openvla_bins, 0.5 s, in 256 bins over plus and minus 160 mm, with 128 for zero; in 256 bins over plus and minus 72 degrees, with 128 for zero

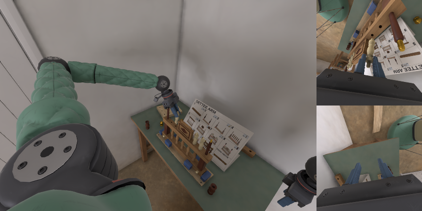R 489 355 503, 1 79 62, -82 36 -45, 50. L 116 51 792, 45 83 31, 51 -53 68, 20. Base. Camera 833, 0 -79 -61

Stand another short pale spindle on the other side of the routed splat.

128 128 128 128 128 128 115 128 132 130 128 128 128 0 128 128 128
